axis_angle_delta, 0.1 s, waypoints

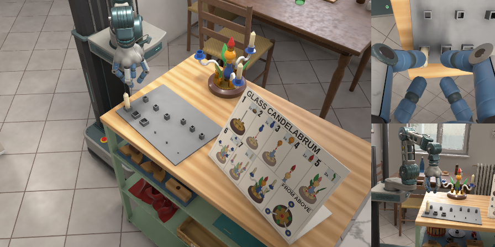R 390 -241 167, 1 0 -100, 64 -77 0, 34, tips 0 -26 157, 27 0 157, 0 27 157, -27 0 157. Base. Camera 1267 -898 1042, -47 51 -72, 74 67 0

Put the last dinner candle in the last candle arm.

position: -2.1 -2.4 -2.5; rotation: -0.42 0.86 -0.29 0.8; gripper: 3.5; thumb: 0.0 0.0 0.0; index: 0.0 0.0 0.0; middle: 0.0 0.0 0.0; ring: -0.1 0.0 0.0
base: 0.0 0.0 0.0
